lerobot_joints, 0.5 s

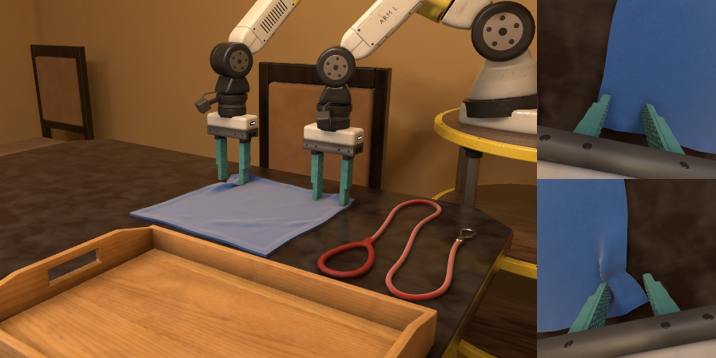R joints 77 51 33 90 -44 44 -24, 410 -633 16, 1 0 -100, 0 -100 0, 51. L joints -57 67 1 77 -9 43 64, 409 -382 16, 1 0 -100, 0 -100 0, 50. Camera 1298 69 363, -79 -54 -30, -56 83 0
{"right_j1.pos": 76.9, "right_j2.pos": 50.7, "right_j3.pos": 32.6, "right_j4.pos": 90.0, "right_j5.pos": -44.1, "right_j6.pos": 44.4, "right_j7.pos": -24.1, "right_grip.pos": 46, "left_j1.pos": -57.5, "left_j2.pos": 66.9, "left_j3.pos": 0.7, "left_j4.pos": 77.2, "left_j5.pos": -8.5, "left_j6.pos": 43.4, "left_j7.pos": 64.1, "left_grip.pos": 45}

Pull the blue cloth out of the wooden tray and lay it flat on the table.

{"right_j1.pos": 78.8, "right_j2.pos": 47.2, "right_j3.pos": 35.3, "right_j4.pos": 91.2, "right_j5.pos": -43.2, "right_j6.pos": 47.5, "right_j7.pos": -24.6, "right_grip.pos": 59, "left_j1.pos": -57.5, "left_j2.pos": 63.0, "left_j3.pos": 1.3, "left_j4.pos": 78.7, "left_j5.pos": -8.0, "left_j6.pos": 45.9, "left_j7.pos": 63.9, "left_grip.pos": 59}
